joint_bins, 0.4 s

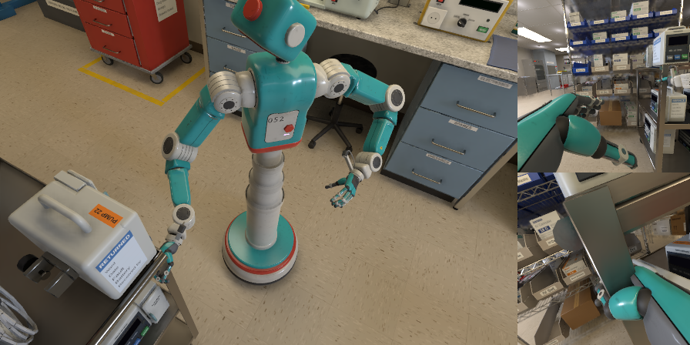R joints -2 41 -4 84 128 30 2, 387 -381 824, 97 10 -23, 11 -99 0, 0, tips 12 37 75, 14 40 80, 3 28 82, -8 34 79, -19 43 72. L joints 5 70 -45 112 6 25 90, 259 104 843, -4 -86 -51, -90 25 -36, 63, tips 10 8 81, 14 -69 82, 3 -70 83, -8 -70 80, -19 -69 68. Torso joints 330. Camera 703 -270 1563, -61 20 -77, 27 96 4

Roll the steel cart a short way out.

133 123 119 138 133 142 116 0 128 128 128 128 128 128 128 128 128 128 127 127 128 128 128 127 129 129 124 130 134 128 255 128 128 128 128 128 128 128 128 128 128 128 128 128 128 128 128
